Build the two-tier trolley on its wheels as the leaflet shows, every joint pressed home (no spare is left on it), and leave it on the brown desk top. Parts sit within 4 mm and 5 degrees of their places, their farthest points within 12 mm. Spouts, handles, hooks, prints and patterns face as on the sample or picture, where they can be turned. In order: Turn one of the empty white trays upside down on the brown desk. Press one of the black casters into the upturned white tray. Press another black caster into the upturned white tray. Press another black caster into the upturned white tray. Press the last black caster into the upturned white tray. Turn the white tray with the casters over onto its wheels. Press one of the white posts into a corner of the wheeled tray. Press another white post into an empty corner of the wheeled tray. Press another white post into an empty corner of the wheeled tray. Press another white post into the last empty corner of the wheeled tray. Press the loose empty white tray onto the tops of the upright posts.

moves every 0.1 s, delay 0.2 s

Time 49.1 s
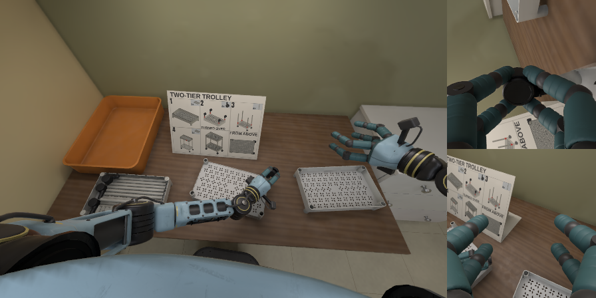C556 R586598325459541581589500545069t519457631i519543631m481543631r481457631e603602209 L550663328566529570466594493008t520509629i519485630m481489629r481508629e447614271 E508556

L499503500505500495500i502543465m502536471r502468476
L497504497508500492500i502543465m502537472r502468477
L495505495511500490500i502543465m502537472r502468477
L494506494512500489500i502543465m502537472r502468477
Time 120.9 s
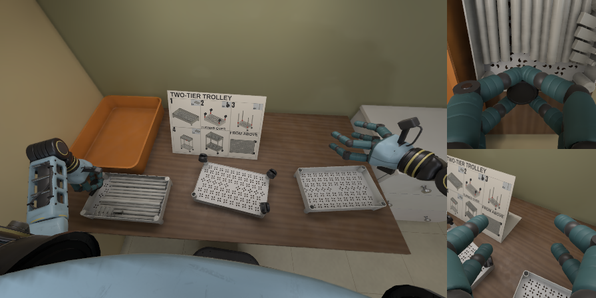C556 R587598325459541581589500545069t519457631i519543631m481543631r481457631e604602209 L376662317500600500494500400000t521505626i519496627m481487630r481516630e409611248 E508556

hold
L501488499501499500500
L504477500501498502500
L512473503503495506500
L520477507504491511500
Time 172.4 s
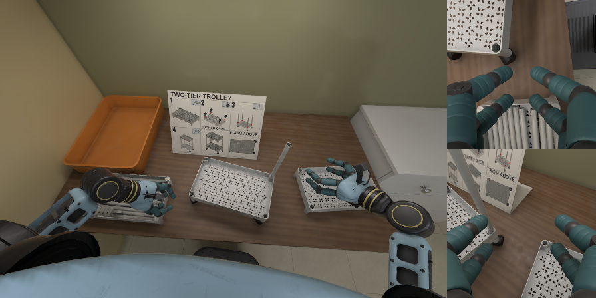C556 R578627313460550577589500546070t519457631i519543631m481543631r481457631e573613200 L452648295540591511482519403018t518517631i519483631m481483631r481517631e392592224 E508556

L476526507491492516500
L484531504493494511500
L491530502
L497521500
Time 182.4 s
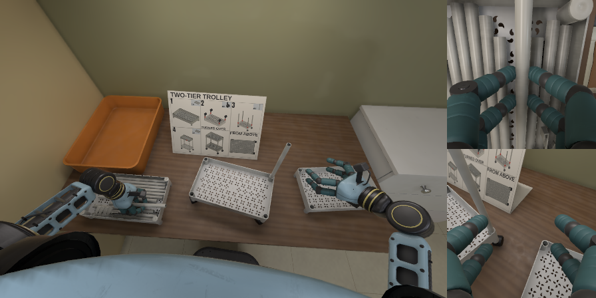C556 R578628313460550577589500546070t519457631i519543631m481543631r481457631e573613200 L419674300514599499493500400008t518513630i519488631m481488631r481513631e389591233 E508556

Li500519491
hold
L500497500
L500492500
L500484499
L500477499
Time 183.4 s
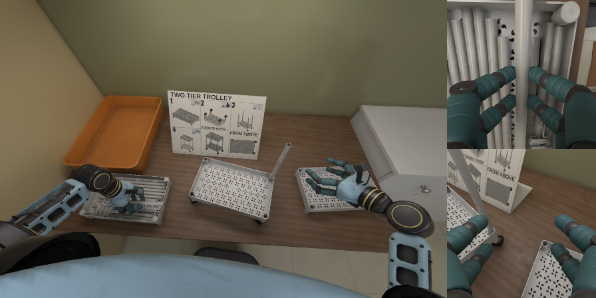C556 R578628313460550577589500546070t519457631i519543631m481543631r481457631e574613200 L419669300514599499493500400008t518513630i519488631m481488631r481512631e387588232 E508556

hold
L500498500
hold
hold
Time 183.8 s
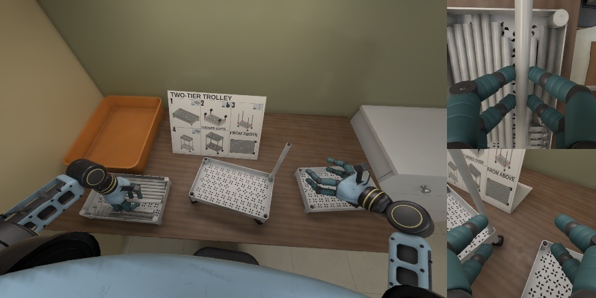C556 R578628313460550577589500546070t519457631i519543631m481543631r481457631e573613200 L419661300514599499493500400008t518513630i519488631m481488631r481512631e386586231 E508556

L502488500500500499500
L505477503500500498500
L517469511499498492500
L529469520498495487500
L540472528497493482500
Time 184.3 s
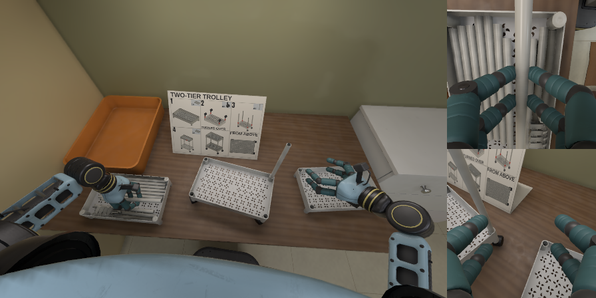C556 R578628313460550577589500546070t519457631i519543631m481543631r481457631e574613200 L420658300515599499493500400008t518513630i519488631m481488631r481512631e385585231 E508556

L545475532496493480500
L547478533497493478500
L547478533497493478500
L548479532498493477500
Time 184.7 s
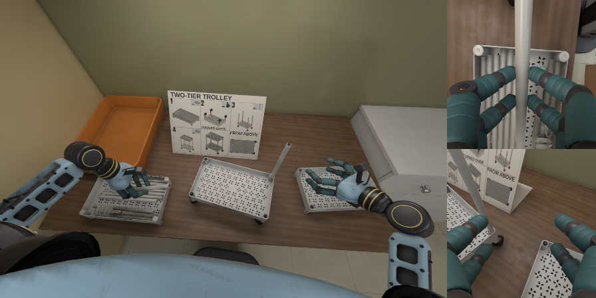C556 R578628313461550577589499546070t519457631i519543631m481543631r481457631e573613200 L431649308532595497499498400008t518513630i519488631m481488631r481512631e386589238 E508556

L548479532499494477500
L547479531500494476500
L547479530501495476500
L546479529502496477500
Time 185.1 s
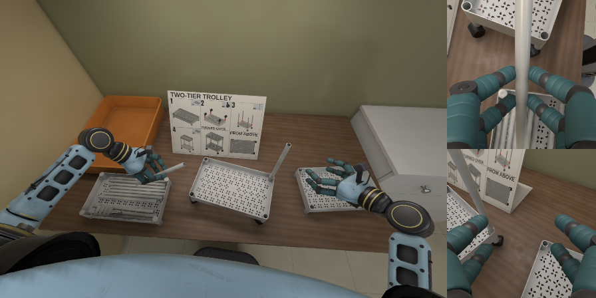C556 R578628313461550577589499546070t519457631i519543631m481543631r481457631e573613200 L447642319555584498506494400008t518513630i519488631m481488631r481512631e392596248 E508556

L545479528503497477500
L544479527504497477500
L543480526505497477500
L543480526506497477500
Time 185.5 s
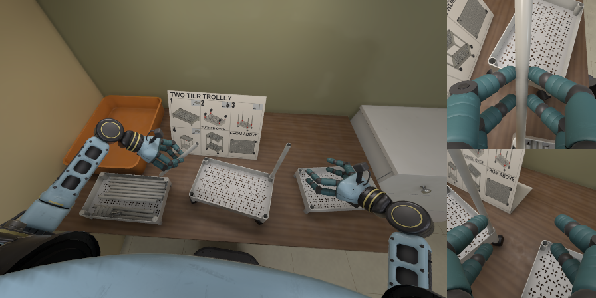C556 R578628313461550577589500546070t519457631i519543631m481543631r481457631e573613200 L463634329575567502509493401008t518513630i519488631m481488631r481512631e400603255 E508556

L543481525506497477500
L542483524506497477500
R500500499 L539488522505498479500
L531500516504498485500
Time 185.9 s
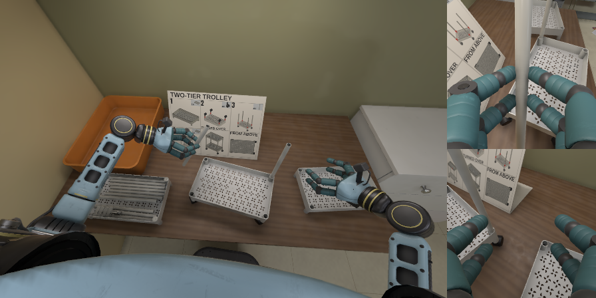C556 R578628312461550577589500546070t519457631i519543631m481543631r481457631e573613200 L477627338589545507510496401008t518513630i519488631m481488631r481512631e411609260 E508556

L522511510503499491500
L512513504
hold
hold
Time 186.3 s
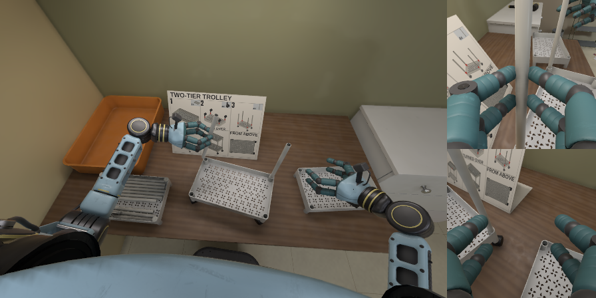C556 R578628312460550577589500546070t519457631i519543631m481543631r481457631e573613199 L487625344596527510511499401008t518513630i519488631m481488631r481512631e420613264 E508556

hold
L500500499
hold
L499502499t500487495i500521489m500521489r500479489
L498505500499499500500m500522489r500478489
L497507500i500522489
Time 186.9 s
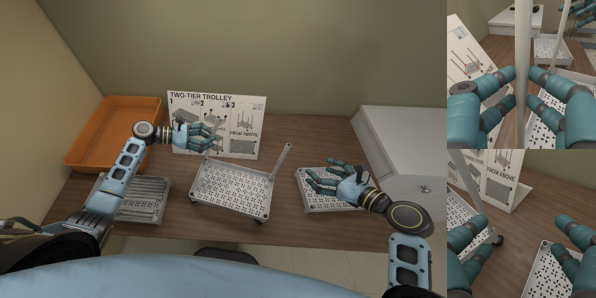C556 R578628312460550577589500546070t519457631i519543631m481543631r481457631e573613199 L490628345596525511511500401008t518513630i519488631m481488631r481512631e422613264 E508556

L498507500
L499506500
L499504499
L499503499
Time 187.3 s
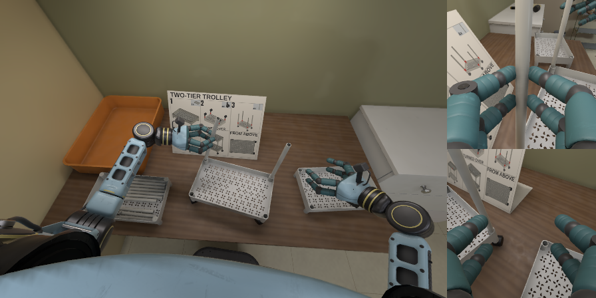C556 R578628312460550577589500546070t519457631i519543631m481543631r481457631e573613200 L489630345596525511512499401008t518513630i519488631m481488631r481512631e422613264 E508556

L498501499500500498500
L496501499501500496500
L493500498501500493500
L490501498501500490500
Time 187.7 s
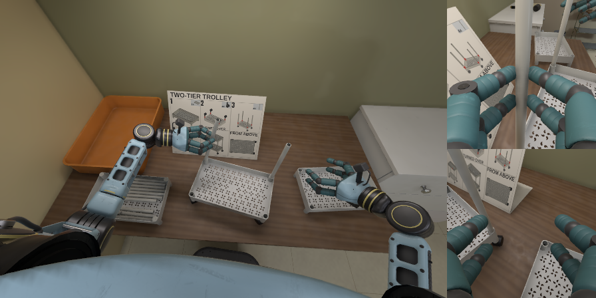C556 R578628312460550577589500546070t519457631i519543631m481543631r481457631e573613199 L489631345596525512512498401008t518513631i519488631m481488631r481512631e423613264 E508556

L487501497502500488500
L486502498502500487500
L487503497502500488500
L489504498501500490500
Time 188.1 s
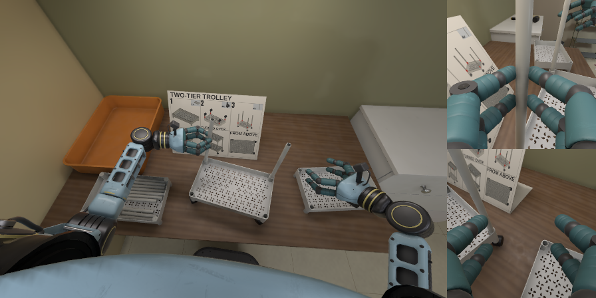C556 R578628312460550577589500546070t519457631i519543631m481543631r481457631e573613200 L486631345598515512512499401008t518513631i519488631m481488631r481512631e424614263 E508556

L492505498
L495505499500500496500
L497505499
hold
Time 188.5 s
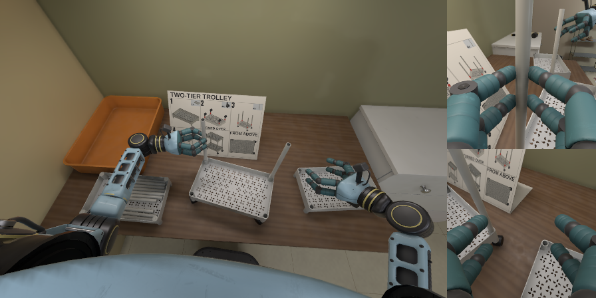C556 R578628313460550577589500546070t519457631i519543631m481543631r481457631e573613200 L482631345599503512512499401008t519513631i519488631m481488631r481512631e425615264 E508556

hold
hold
L500501500
L501498500499500502500
L508496501498500508500
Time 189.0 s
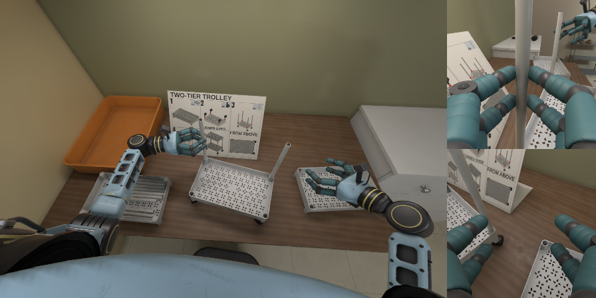C556 R578628313460550577589500546070t519457631i519543631m481543631r481457631e573613200 L481631345599501512512499401008t519513631i519488631m481488631r481512631e425615264 E508556

L515494501498500514500
L515494501499500513500
L509496499
hold
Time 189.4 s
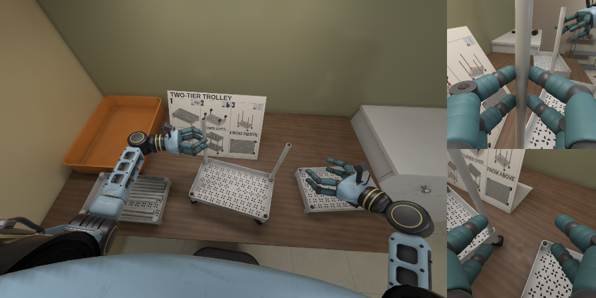C556 R578628312460550577589500546070t519457631i519543631m481543631r481457631e573613199 L484630345599508512512498401008t518513631i519488631m481488631r481512631e424614263 E508556

hold
hold
L499500499
L499501499500501500500
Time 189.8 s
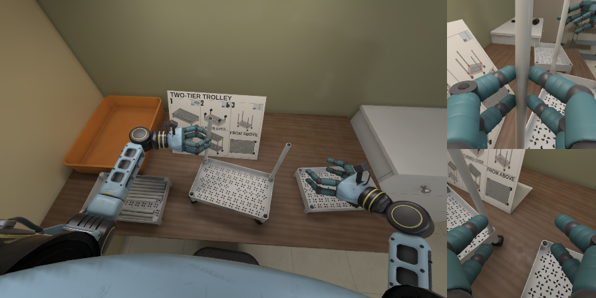C556 R578628312460550577589500546070t519457631i519543631m481543631r481457631e573613200 L486629345598515512512499401008t518513631i519488631m481488631r481512631e423614263 E508556

L499502499
L500502499
L501502499
L501502499
L501502499500500499500
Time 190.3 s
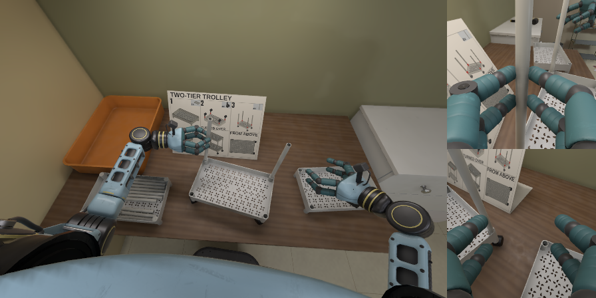C556 R578628312460550577589500546070t519457631i519543631m481543631r481457631e573613200 L486630345598515511512499401008t518513631i519488631m481488631r481512631e423614263 E508556

L499501499
L496501499500500496500
L492502499500500494500
L490502498501500492500
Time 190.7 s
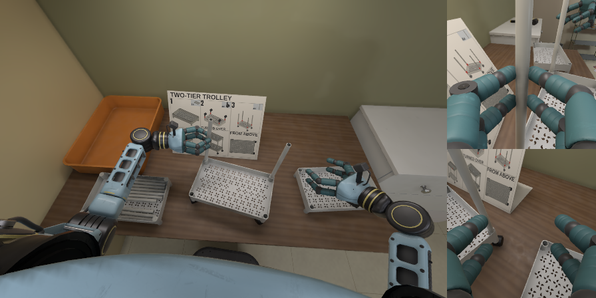C556 R578628312460550577589500546070t519457631i519543631m481543631r481457631e573613200 L486631345598514511511499401008t518513631i519488631m481488631r481512631e424614263 E508556

L490502498501500491500
L491502498501500492500
L493503498501500494500
hold
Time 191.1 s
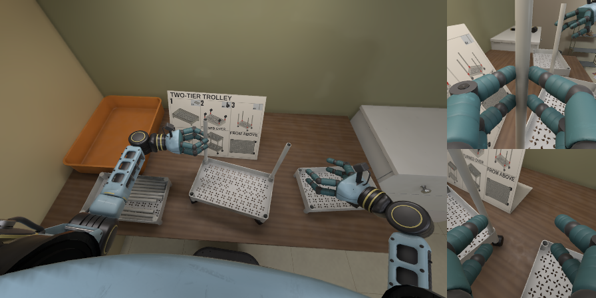C556 R578628312460550577589500546070t519457631i519543631m481543631r481457631e573613200 L484631345599508511511499401008t518513631i519488631m481488631r481512631e425614263 E508556

hold
hold
hold
L500502499t500480490i500530482m500530481r500470481
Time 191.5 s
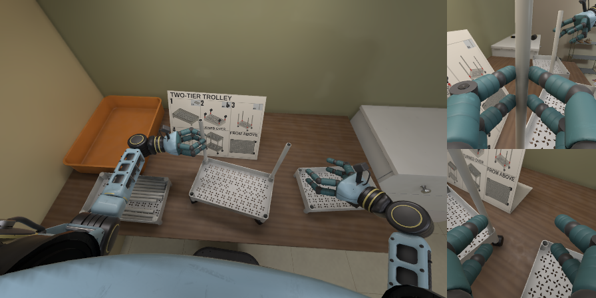C556 R578628313460550577589500546070t519457631i519543631m481543631r481457631e573613200 L481631345599501511511499401008t518513631i519488631m481488631r481512631e425614264 E508556

L500503500t500478489i500533479m500533479r500467478
L500506500m500533478
L500508499
L500511499i500533478r500467478
L500513499
L500513499
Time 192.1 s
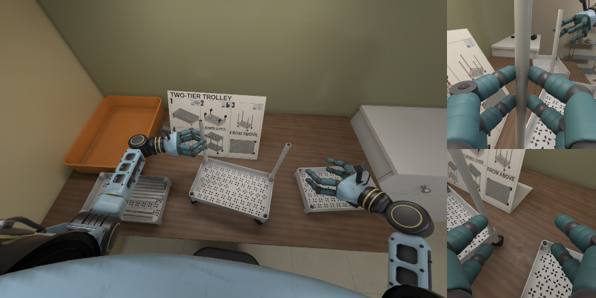C556 R578628313460550577589500546070t519457631i519543631m481543631r481457631e573613200 L481632345599501511511499401007t519512630i519488631m481488631r481512630e426614265 E508556

L500513499
L500511499
L500509499
L500507499
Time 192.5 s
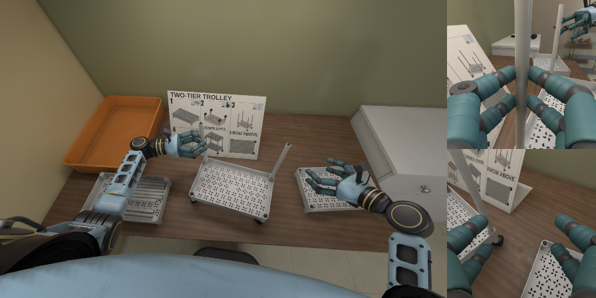C556 R578628313460550577589500546070t519457631i519543631m481543631r481457631e573613200 L481636345599501511511499401007t519512630i519489631m481488631r481512630e427614266 E508556

hold
L500506500
hold
hold
Lt500478488r500467479
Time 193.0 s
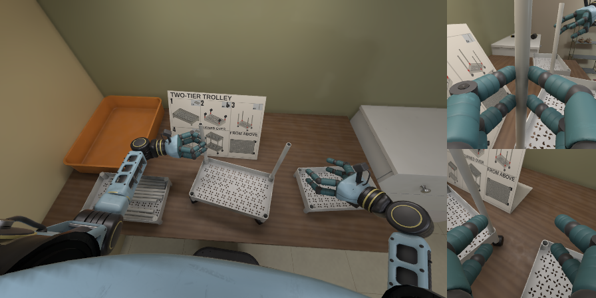C556 R578628313460550577589500546070t519457631i519543631m481543631r481457631e573613200 L481636345599500511511499401007t519512630i519489631m481488631r481512630e427614266 E508556

L500504499
L500501499
L500499499t500488495i500518491m500518491r500482491
Lt500500501i500501500m500501500r500501500
Lt500502500i500498500m500498500r500502500
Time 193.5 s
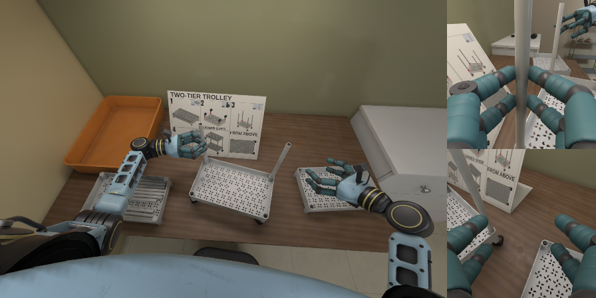C556 R578628313460550577589500546070t519457631i519543631m481543631r481457631e573613200 L481636345599501511511499401007t519512630i519488631m481488631r481512630e427614266 E508556

Lt500504500i500496500m500496500r500504500
Lt500508500i500491500m500492500r500507500
Lt500508500i500491500m500492500r500508500
Lt500505500i500494500m500495500r500505500
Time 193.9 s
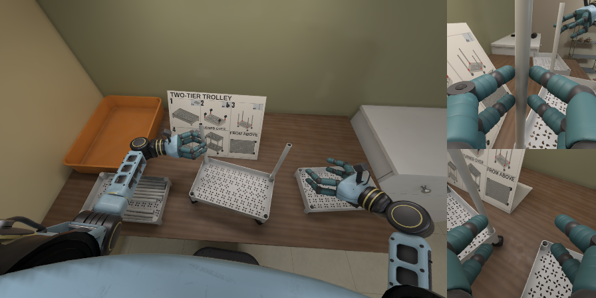C556 R578628312460550577589500546070t519457631i519543631m481543631r481457631e573613200 L481636345599501511511499401015t519516631i519485631m481484631r481515631e427614265 E508556

Li500498500
Lr500501500
L499499499
hold
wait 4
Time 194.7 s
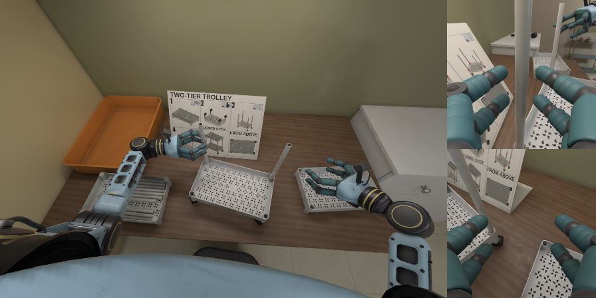C556 R578628312460550577589500546070t519457631i519543631m481543631r481457631e573613199 L481636345599501511511499401028t519522631i519478631m481478631r481522631e426614265 E508556

hold
L487500497
L475500496
L466501493502498502500
L467502491505496504500
L477504488508493508500
L488505487511490511500t500496500i500504500m500504500r500496500
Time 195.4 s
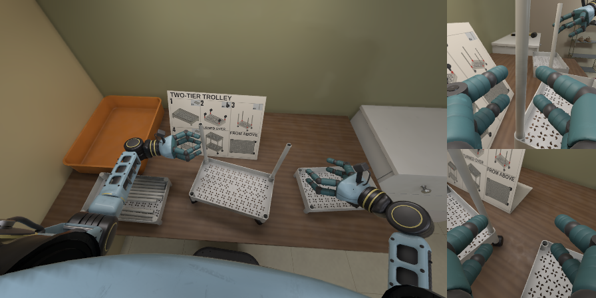C556 R578628312460550577589500546070t519457631i519543631m481543631r481457631e573613199 L475636344599502512512499401028t519522631i519478631m481478631r481522631e424614264 E508556

L496506486513488514500t500493498i500512496m500512496r500489497
L499507486514487514500t500496500i500504500m500503500r500496500
L500507485514487514500t500492497i500514495m500514495r500487495
L500507485514487514500t500502501i500498501m500498501r500502501
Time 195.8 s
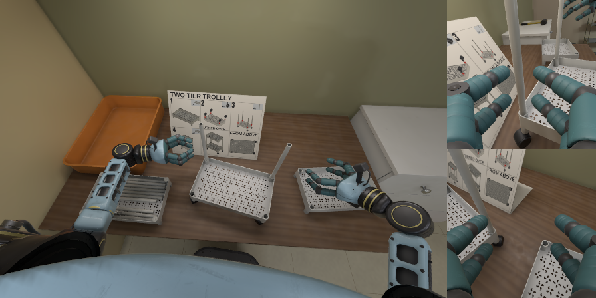C556 R578628312460550577589500546070t519457631i519543631m481543631r481457631e573613200 L469638340597511523521512403021t519519630i519482631m481482631r481518630e420615253 E508556

L500507485514487514500t500502502i500496502m500496502
L499507486514487515500t500503502r500506503
L498507485514488515500i500496501
L496507484512488516500
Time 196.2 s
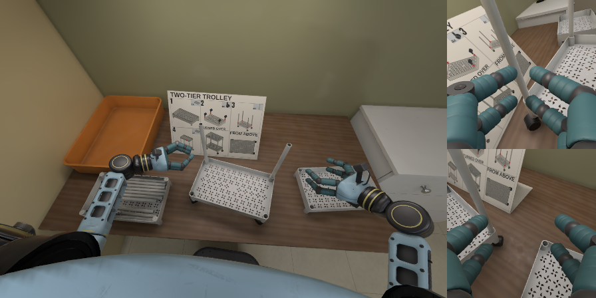C556 R578628313460550577589500546070t519457631i519543631m481543631r481457631e573613200 L469641336589522539532531411015t519517631i519486630m481486630r481514630e420616239 E508556

L493508483510488517500
L489509482507487518500
L484509482504487519500
L480509481501487519500
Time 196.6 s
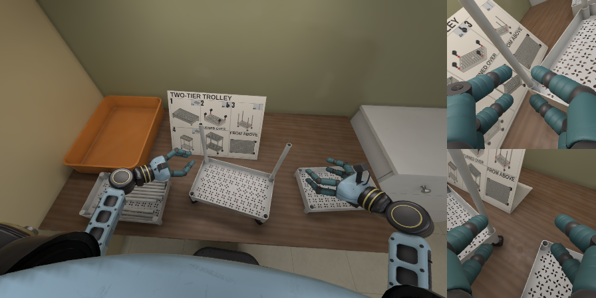C556 R578628313460550577589500546070t519457631i519543631m481543631r481457631e573613200 L468644332577531555536550421019t519517631i519482631m481483631r481517631e423614226 E508556

L476509481498487519500
L473509480496488519500
L470509481493489519500
L468508481491490519500
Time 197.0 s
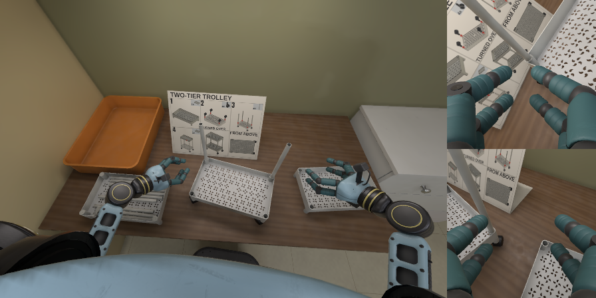C556 R578628313460550577589500546070t519457631i519543631m481543631r481457631e573613200 L461647326560545567535560428019t519517631i519482631m481483631r481517631e424610214 E508556

L465507482488492519500
L463507482487494519500
L461506484485496519500
L461505485483498518500
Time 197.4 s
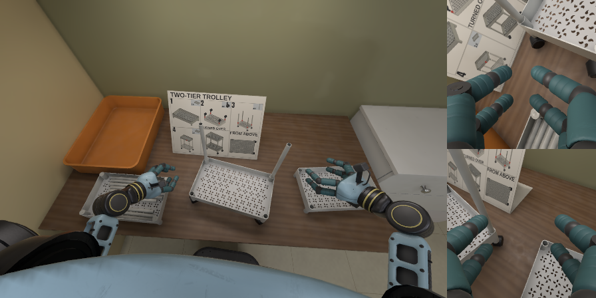C556 R578628313460550577589500546070t519457631i519543631m481543631r481457631e573613200 L450650319540562567530560426019t519517631i519482631m481483631r481517631e427607207 E508556

L461503487482501516500
L462502488481503514500
L463500490480506513500
L463499491479507512500
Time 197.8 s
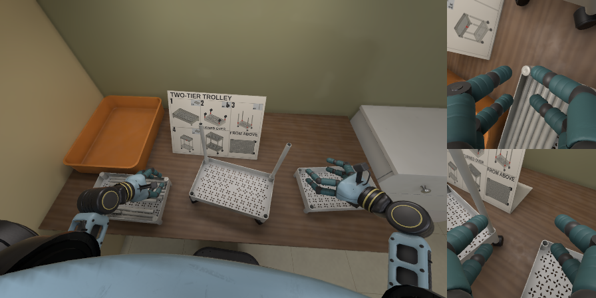C556 R578628313460550577589500546070t519457631i519543631m481543631r481457631e573613200 L437652314524580556521552417019t519517631i519482631m481483631r481517631e424606207 E508556

L463498492479508511500
L464499492479508510500
L464499492479508510500
L464500492479508510500
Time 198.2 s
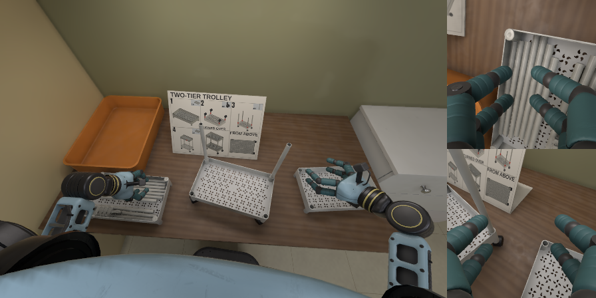C556 R578628313460550577589500546070t519457631i519543631m481543631r481457631e573613200 L426653310516591538510536407019t519517631i519482631m481483631r481517631e413606215 E508556

L466507492480508510500
L470516493482507509500
L479525494488505507500
L489527496493503504500
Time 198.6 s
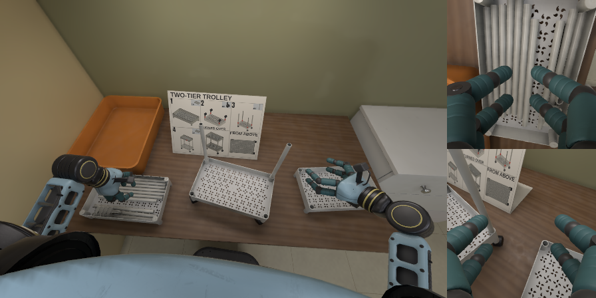C556 R578628313460550577589500546070t519457631i519543631m481543631r481457631e573613200 L414653307507599514498514401019t519517631i519482631m481483631r481517631e403603225 E508556

L496520498
hold
L500503499
hold
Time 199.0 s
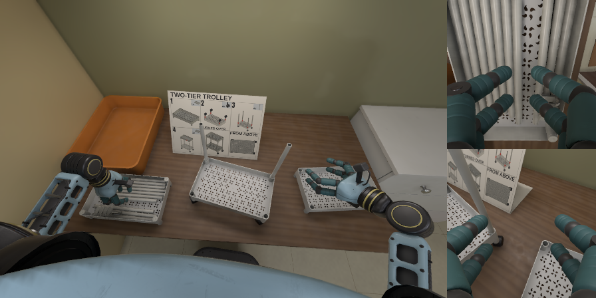C556 R578628313460550577589500546070t519457631i519543631m481543631r481457631e573613200 L407662305500600499492500400019t519517631i519482631m481483631r481517631e401603229 E508556

hold
L496511501496500501500t500497499i500503499m500504499r500496499
L491522502492500501500t500491496i500513495m500515494r500486494
L487529502490499501500t500497499i500504499m500506498r500495498
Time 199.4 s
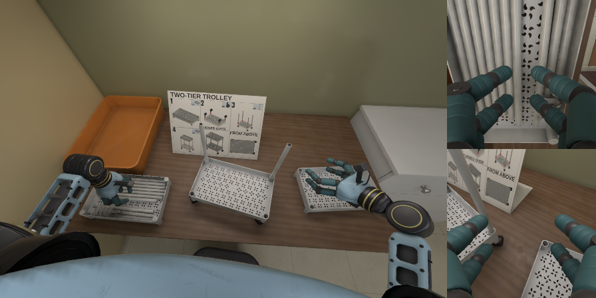C556 R578628313460550577589500546070t519457631i519543631m481543631r481457631e573613200 L407663305500600500492500400019t519517631i519482631m481483631r481517631e401603229 E508556

L487528502490499501500t500492497i500513495m500514494r500486494
L491524501493499501500t500501501i500500501m500500501r500501501
L496518500t500495498i500509497m500509497r500492497
L499512500t500505503i500493504m500492504r500507504
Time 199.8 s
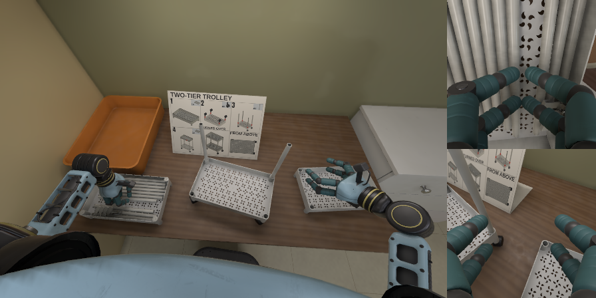C556 R578628313460550577589500546070t519457631i519543631m481543631r481457631e573613200 L403672306499599488493488401001t519510628i519492627m481494628r481507627e401604236 E508556

L500507499m500492503r500507503
L500503497
L500503494i500491503m500491503
L500503493i500490504m500490504
